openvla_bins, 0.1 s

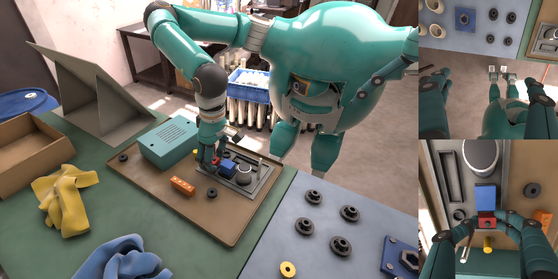R 14 59 620, 5 77 64, -57 55 -62, 23, tips 0 -22 145, 12 18 145, -12 19 146. L 352 -56 412, 4 77 64, -85 -31 42, 126, tips 0 75 145, 12 -74 147, -12 -74 147. Base. Camera 477, -5 -77 -64

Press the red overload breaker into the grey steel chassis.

128 127 129 128 128 128 17 128 129 127 128 128 128 128 128 128 128 128 128 128 128 128 255 128 128 128 128 128 128 128 128 128 128 128 128
